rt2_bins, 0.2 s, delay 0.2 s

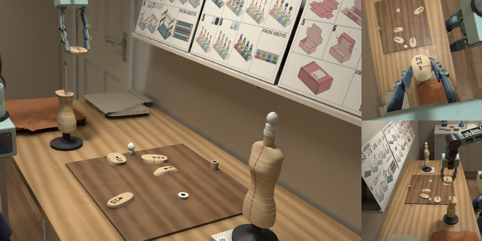R 370 227 356, 2 -31 -95, -100 -6 0, 56. Base. Camera -115 -1189 634, 51 79 -33, 85 -52 7

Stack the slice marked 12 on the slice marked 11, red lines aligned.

0 121 132 122 127 128 125 161 128 128 128
